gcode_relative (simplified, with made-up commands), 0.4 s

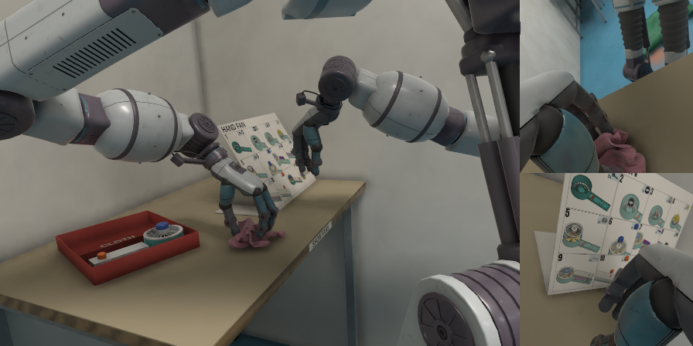R 537 43 144, 0 0 -100, 98 17 0, 32, tips 21 32 154, 30 84 155, 6 84 154. L 422 244 41, 1 -1 -100, 52 86 0, 43, tips 21 -27 153, 30 -90 154, 6 -90 155. Base. Camera -432 378 358, 96 -20 -21, -22 -97 -8

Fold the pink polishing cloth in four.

T1 G91 G1 X0.0 Y0.0 Z0.0 A0.0 B0.0 C0.0 S32.2
T2 G91 G1 X5.7 Y0.9 Z31.7 A0.1 B0.7 C2.6 S46.0
